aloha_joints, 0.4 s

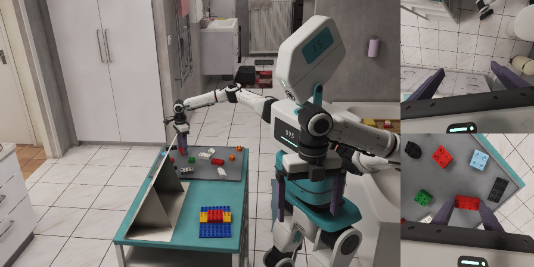R joints 101 91 -116 64 -83 76 -26, 311 -706 26, 0 0 -100, -4 -100 0, 62. L joints 149 54 -123 75 -63 115 -93, 420 420 399, 0 0 -100, -94 34 0, 128. Torso joints 386. Base. Camera 972 1015 1016, -37 -82 -44, -90 43 -6
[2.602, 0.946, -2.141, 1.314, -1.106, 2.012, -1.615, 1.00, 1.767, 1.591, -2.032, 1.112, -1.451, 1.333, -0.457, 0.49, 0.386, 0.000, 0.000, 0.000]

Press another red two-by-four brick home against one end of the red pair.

[2.603, 0.946, -2.141, 1.314, -1.107, 2.012, -1.615, 1.00, 1.811, 1.670, -1.942, 1.267, -1.552, 1.437, -0.391, 0.41, 0.386, 0.000, 0.000, 0.000]
